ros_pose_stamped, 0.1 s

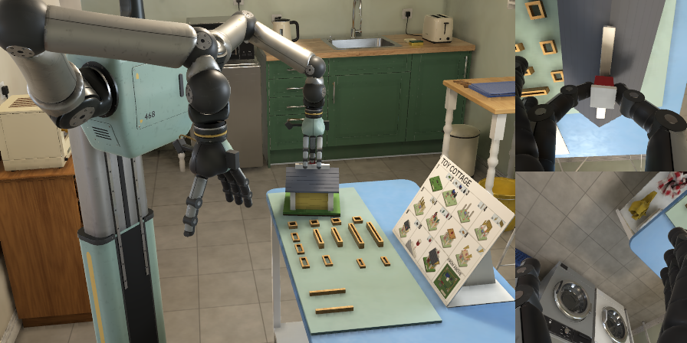R 496 -253 1242, 0 0 -100, 0 100 0, 126, tips 0 -75 145, 23 74 147, 0 74 147, -23 74 147. L 216 609 1006, 1 -4 -100, -49 87 -4, 14, tips 0 19 144, 23 -78 145, 0 -13 146, -23 -77 145. Base. Camera 1115 -977 1722, -54 75 -39, 82 57 -3
right_pose: {position: {x: 0.4959, y: -0.2528, z: 1.2424}, orientation: {x: 0.000, y: -1.000, z: 0.000, w: 0.001}}
right_gripper: {position: 0.1261}
right_thumb: {thumb_x: 0.0000, thumb_y: -0.0753, thumb_z: 0.1451}
right_index: {index_x: 0.0230, index_y: 0.0736, index_z: 0.1467}
right_middle: {middle_x: 0.0000, middle_y: 0.0736, middle_z: 0.1467}
right_ring: {ring_x: -0.0230, ring_y: 0.0736, ring_z: 0.1467}
left_pose: {position: {x: 0.2160, y: 0.6092, z: 1.0064}, orientation: {x: 0.252, y: -0.968, z: 0.022, w: 0.003}}
left_gripper: {position: 0.0144}
left_thumb: {thumb_x: 0.0000, thumb_y: 0.0191, thumb_z: 0.1443}
left_index: {index_x: 0.0230, index_y: -0.0784, index_z: 0.1450}
left_middle: {middle_x: 0.0000, middle_y: -0.0130, middle_z: 0.1459}
left_ring: {ring_x: -0.0230, ring_y: -0.0775, ring_z: 0.1450}
base: {forward: 0.0000, left: 0.0000, turn_left: 0.000}

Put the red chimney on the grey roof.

right_pose: {position: {x: 0.4960, y: -0.2527, z: 1.2423}, orientation: {x: 0.000, y: -1.000, z: 0.000, w: 0.000}}
left_pose: {position: {x: 0.2164, y: 0.6096, z: 1.0022}, orientation: {x: 0.252, y: -0.968, z: 0.022, w: 0.003}}
left_gripper: {position: 0.0000}
left_thumb: {thumb_x: 0.0000, thumb_y: 0.0075, thumb_z: 0.1398}
left_index: {index_x: 0.0230, index_y: -0.0781, index_z: 0.1452}
left_middle: {middle_x: 0.0000, middle_y: 0.0044, middle_z: 0.1384}
left_ring: {ring_x: -0.0230, ring_y: -0.0772, ring_z: 0.1451}
base: {forward: 0.0001, left: -0.0001, turn_left: 0.000}
